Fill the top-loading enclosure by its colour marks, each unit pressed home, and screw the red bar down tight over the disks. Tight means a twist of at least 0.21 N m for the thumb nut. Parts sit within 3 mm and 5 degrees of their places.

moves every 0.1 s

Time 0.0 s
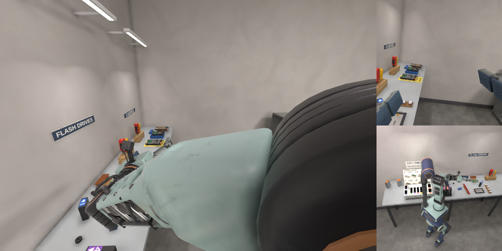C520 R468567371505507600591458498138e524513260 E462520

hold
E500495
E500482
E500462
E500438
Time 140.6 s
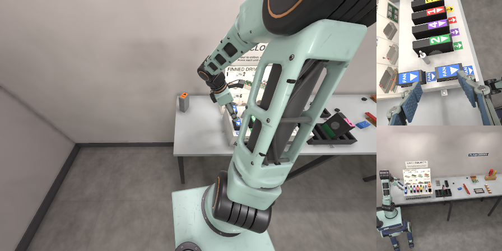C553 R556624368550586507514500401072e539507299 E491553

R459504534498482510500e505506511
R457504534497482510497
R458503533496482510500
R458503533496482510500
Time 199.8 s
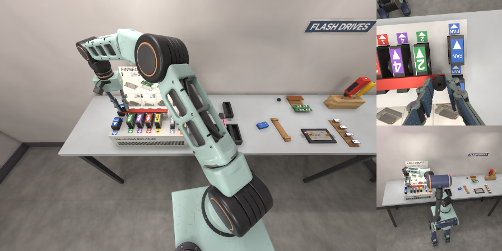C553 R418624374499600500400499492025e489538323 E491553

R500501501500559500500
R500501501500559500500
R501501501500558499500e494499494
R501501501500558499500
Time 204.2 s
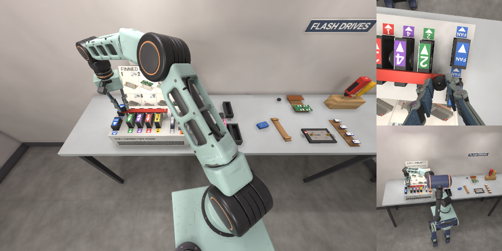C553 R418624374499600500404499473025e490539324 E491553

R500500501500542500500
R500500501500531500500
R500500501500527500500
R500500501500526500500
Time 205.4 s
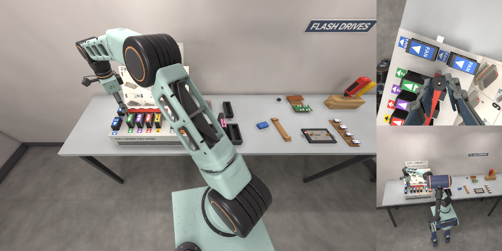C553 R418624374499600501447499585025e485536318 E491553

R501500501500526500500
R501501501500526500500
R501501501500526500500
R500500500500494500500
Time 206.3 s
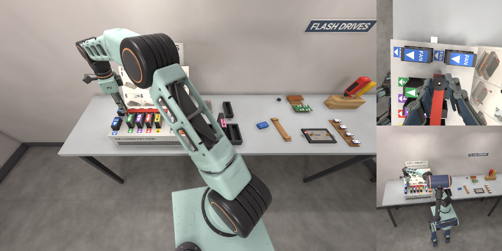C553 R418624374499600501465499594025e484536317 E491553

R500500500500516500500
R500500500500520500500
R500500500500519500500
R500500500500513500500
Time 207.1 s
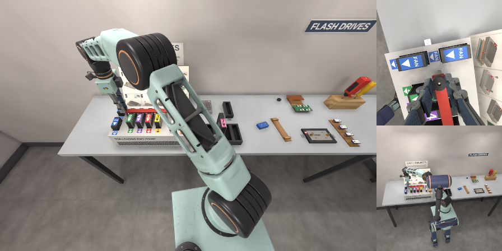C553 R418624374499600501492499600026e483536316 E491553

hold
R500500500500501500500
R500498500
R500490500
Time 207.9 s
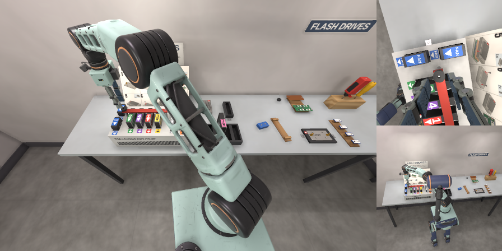C553 R418612374499600501493499600037e484534315 E491553

R500482500
R500491500
hold
hold
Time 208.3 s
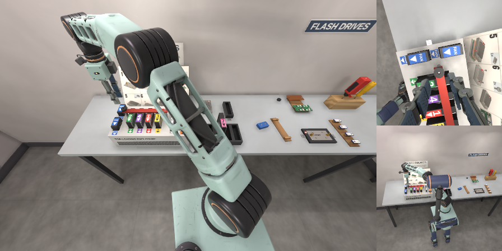C553 R418607374499600501493499600037e484533314 E491553

hold
hold
B500499500
B500496500
B499493500
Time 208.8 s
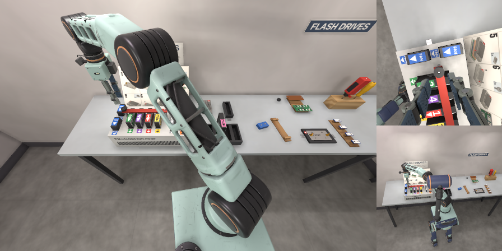C553 R418608374499600501493499600037e484534314 E491553

B499489500
B499484500
B499480500
B498477500
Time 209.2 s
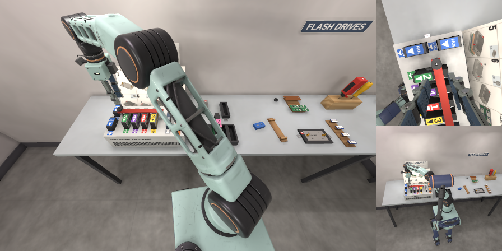C553 R418608374499600501493499600037e484534314 E491553

B498475500
B498472500
B498470500
B497467500
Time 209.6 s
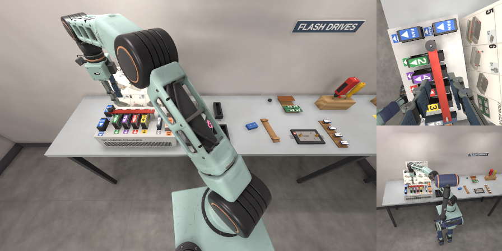C553 R418608374499600501493499600037e484534314 E491553

B497466500
B497464500
B497463500
B497462500
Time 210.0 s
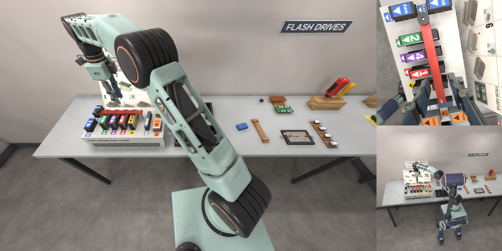C553 R418608374499600501493499600037e484534314 E491553

B498463500
B498463500
B497464500
B497464500
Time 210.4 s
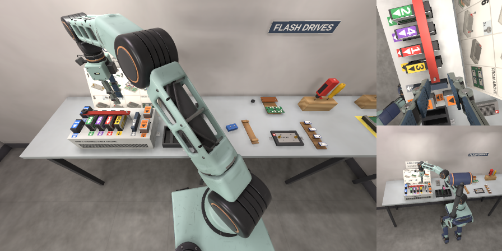C553 R418608374499600501493499600037e484534314 E491553

B497466500
B497468500
B498470500
B498473499
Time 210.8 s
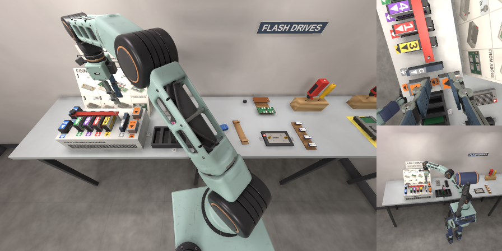C553 R418608374499600501493499600037e484534314 E491553

B498476499
B498479500
B499483501
B499487500
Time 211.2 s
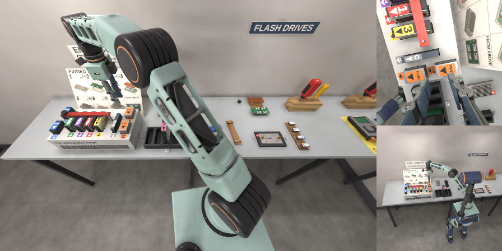C553 R418607374499600501493499600037e483534314 E491553

B499490500
B500494500
hold
hold
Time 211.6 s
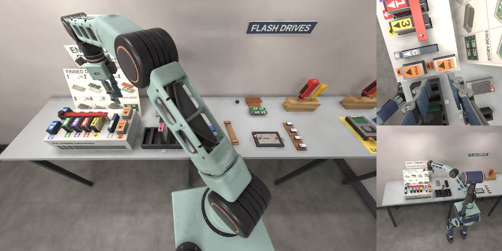C553 R418608374499600501493499600037e484533314 E491553

hold
hold
hold
R501499500
R507495502500498500500
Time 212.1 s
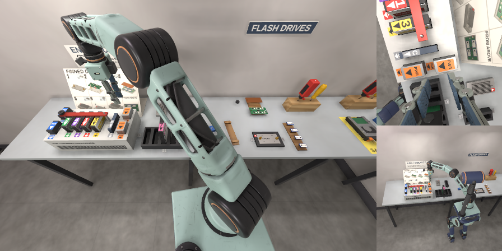C553 R418607374499600501493499600037e484533314 E491553

R516492505500496499500
R530498510500493499500
R542507514500490498503
R548512515500488498500
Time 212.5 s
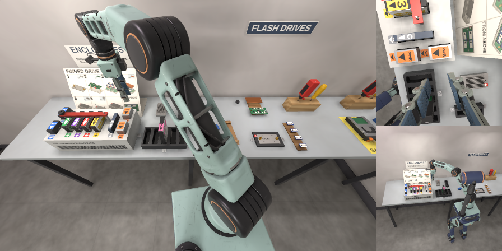C553 R431607378501600501483499598039e491528314 E491553

R547513515500488498500
R548513515500488498500
R548513515500489498500
R549513515501489498500
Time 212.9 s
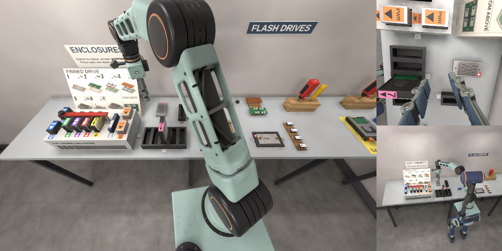C553 R452613385503600502465500594040e501523315 E491553

R547512515501488498500
R548512515501488497500
R549513516501488498503
R547513515501488498500
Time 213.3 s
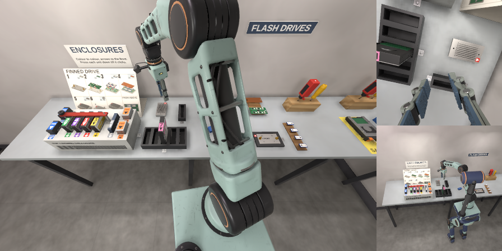C553 R473619391505600504449499586041e510520316 E491553

R548513516501488498500e522499507
R548513516501489498500
R547513515501489498500
R547512515501488498500
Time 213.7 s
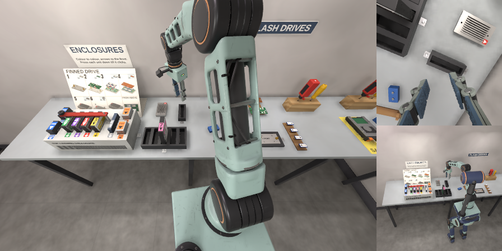C553 R494625399507599507434500575043e519520319 E491553

R547512515501488499500
R548513516502488499500
R548514516502489498503
R547513515502489498500
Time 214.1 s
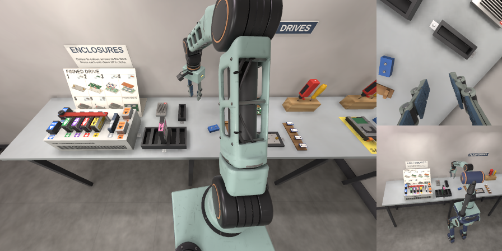C553 R516631406508599510421500562043e528521322 E491553

R547512515502488499500
R548513516502488499500
R547513516502489499500
R548513516502488499500
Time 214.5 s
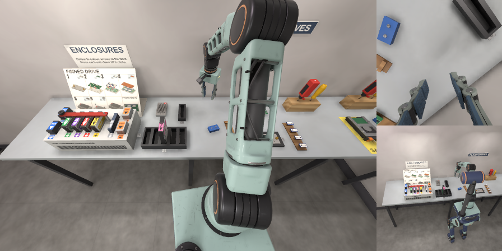C553 R537636413507599514412499547046e539525326 E491553

R547513515502488499500e530513508
R547513516502489499500e531515507
R548513515502489499503
R548513515503488499500
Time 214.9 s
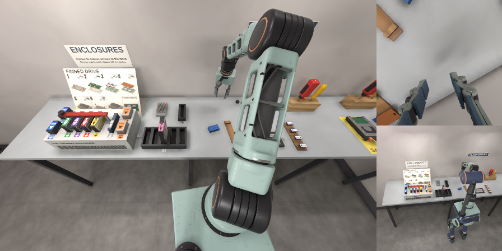C553 R558642419506598518405500530048e552532329 E491553

R547513516503488499500
R548513516502488499500
R547513516502488500500
R544512514503489500500
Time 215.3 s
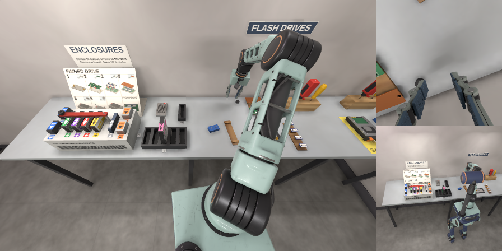C553 R579648426502598521401500512049e565542333 E491553

R541511514503490500500
R531509511502493500500
R521506507501495500500
R510502503
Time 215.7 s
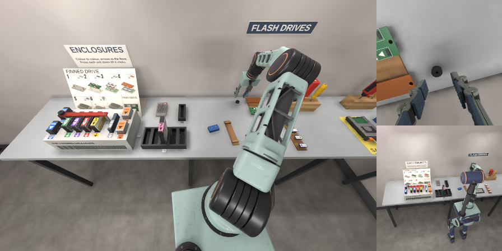C553 R593652431499597524400499500049e574553334 E491553

hold
R499500500501500499500
hold
hold
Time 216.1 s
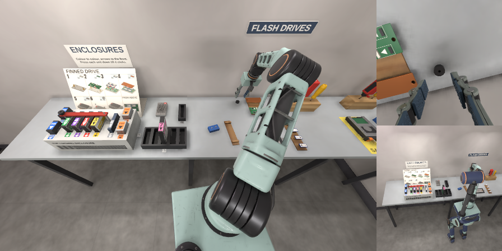C553 R594652431500597525400500499049e574553334 E491553

R499511501
R498522501
R499526502
R500523502
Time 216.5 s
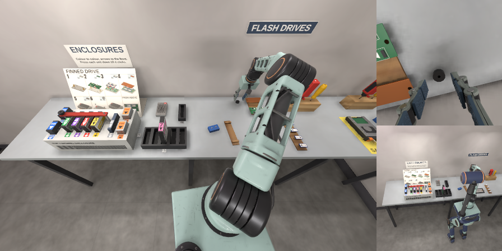C553 R594659432500597525400500499049e574557336 E491553

R500519502
R500517501
R500510501
hold
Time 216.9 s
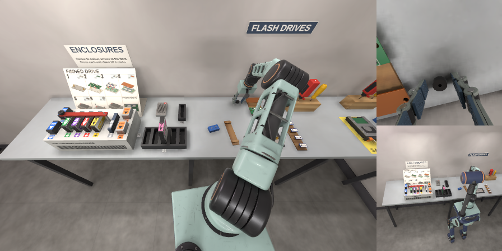C553 R594666432500597525400500500049e575561338 E491553

hold
R500499500500500500460
R500500500500500500460
R500500500500500500460
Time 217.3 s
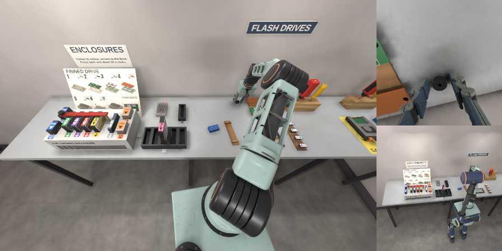C553 R594666432500597525400500500037e575561338 E491553

R500500500500500500460
R500500500500500500470
hold
hold
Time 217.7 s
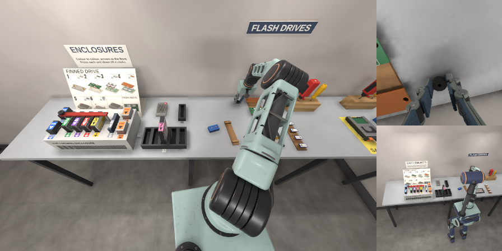C553 R594666432500597525400500500027e575561338 E491553

hold
hold
hold
R500487500
R497474499
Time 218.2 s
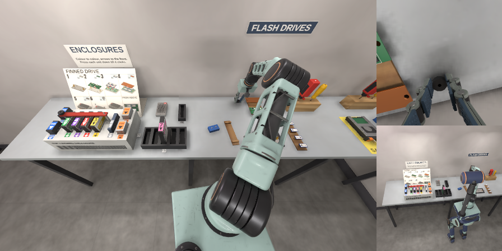C553 R594662432500597525400500500026e574560337 E491553

R485466495500497500500
R471469490500493500500e495468488
R461477487499491500500e493470487
R453486484499489501500
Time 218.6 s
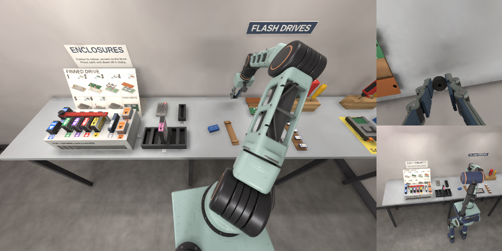C553 R580651428498597525401500489026e572547332 E491553

R450490484499488501500
R450490484500489500500
R449490484500489500500
R449490484499488500500
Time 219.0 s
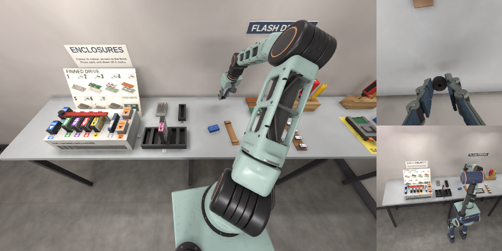C553 R557646421494597524404501472026e565536328 E491553

R450490484499488501500
R449490484499488501500
R450490483500488500500
R449490483500488500500
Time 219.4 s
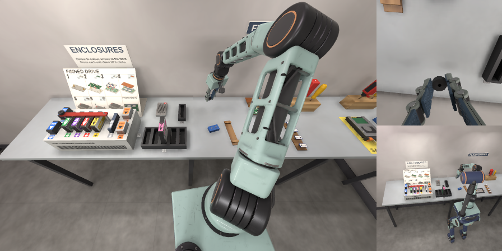C553 R535642413489597523411501455026e558529325 E491553

R451490484499489501500
R451490484499489501500
R450490484500489500500e487493496
R449490483500488500500e487494497
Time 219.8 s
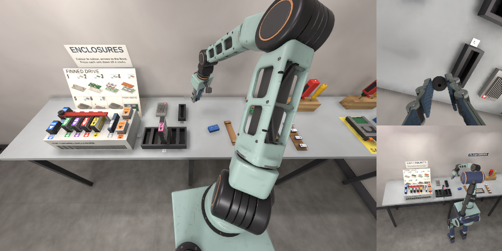C553 R512637406486597520420501440026e551524322 E491553

R450490484499488501500
R451490484499489501500
R451490484500489500500
R450490484500488500500
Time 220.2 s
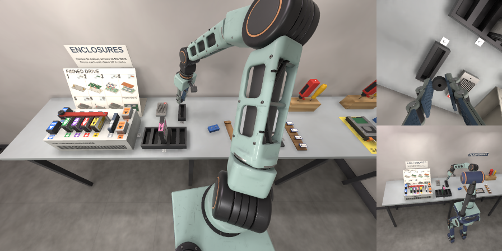C553 R490633399482597517432500427026e543522322 E491553

R450491484500488501500
R449491484500489501500
R451490484500489500500
R450490484500489500500
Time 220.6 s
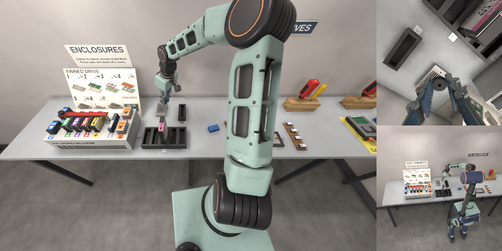C553 R468629391479597514446500416026e535521322 E491553

R450490484500489501500
R450490484500488501500e482506507
R450490484500488501500e481508508
R450490484500489501500e477509507
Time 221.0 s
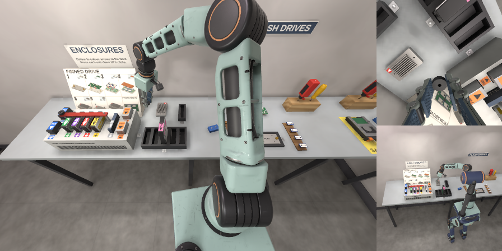C553 R446624384477597509462500408026e526524325 E491553

R450490484500489500500e475510506
R450490484501489500500
R451491484501489501500
R450490483500488501500
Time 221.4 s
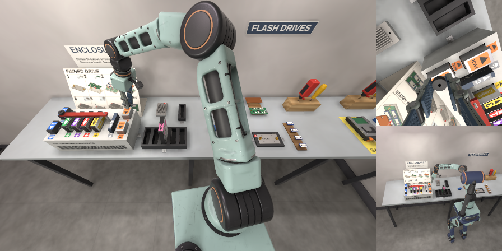C553 R423620377475597506478500402026e514529327 E491553

R450490484500488500500
R449491484500489500500
R451493484500489501500
R456496486500489501500
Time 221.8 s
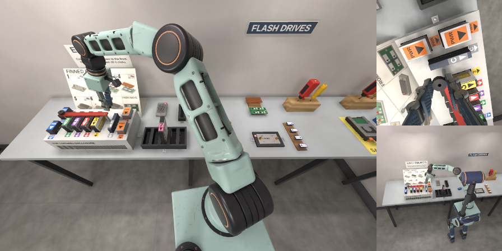C553 R402616369475597501496500400026e498537328 E491553

R471504491501493501500
R484511495
R495508499
R499503500
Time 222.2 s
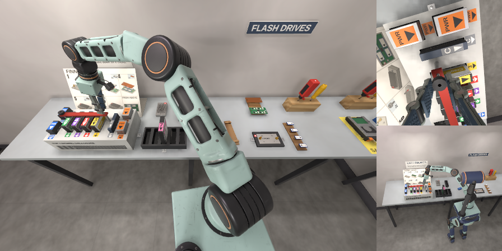C553 R395619367474597501500501400026e491542327 E491553

hold
hold
R501501500
R501503501499499499500
R500504502
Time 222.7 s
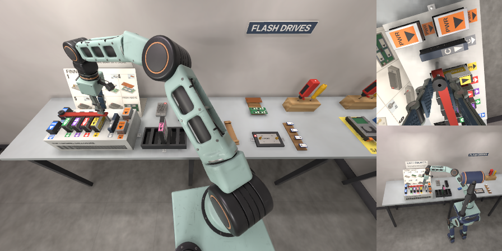C553 R395620368475597500501500400026e491543328 E491553

R500505501
R500505499
R500504499
R500505500
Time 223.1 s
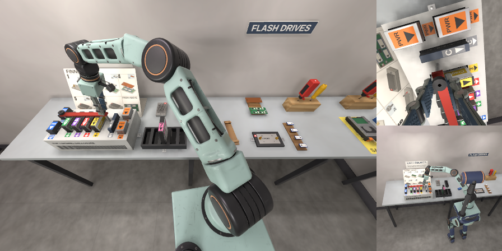C553 R395622368475597499501500400026e490544328 E491553

R500505500
R500503500
R501501500
hold
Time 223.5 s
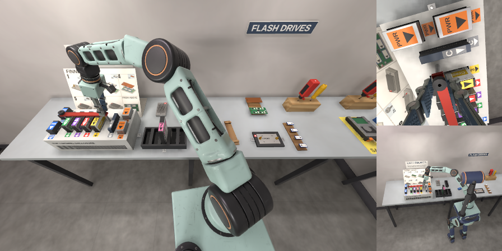C553 R395623368475597500501500400026e490544328 E491553

hold
R500500500500500500510
R500500500500500500509
hold
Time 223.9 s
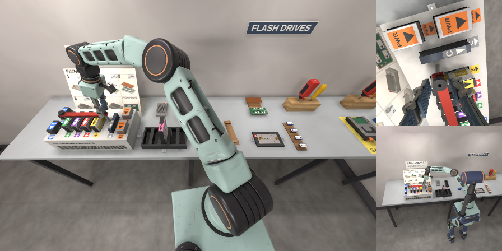C553 R395623368475597500501500400036e490544328 E491553

R500500500500500499500
R498500500500500493500
R496500501500500487500
R496501500500500486500
